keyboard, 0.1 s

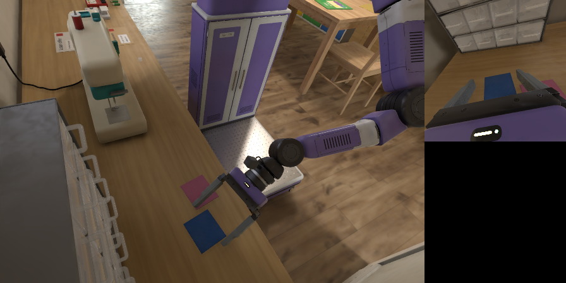R 64 578 236, -68 50 -53, -61 0 79, 110. Camera 625, 9 75 66, 99 -11 0

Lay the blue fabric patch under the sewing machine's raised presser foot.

> d1 f3 w2
